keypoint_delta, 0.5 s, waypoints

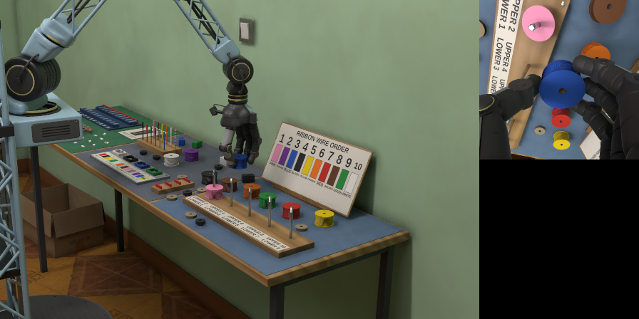R 2 669 2089, 1 100 0, 60 -1 80, 47, tips 0 -33 176, 30 25 177, 0 38 179, -30 25 177. Base. Camera 821, 0 31 95, 100 -1 0

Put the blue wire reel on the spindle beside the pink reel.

R504481417508499510491500486t500509498i500500500m500485497r500499500 B500500500
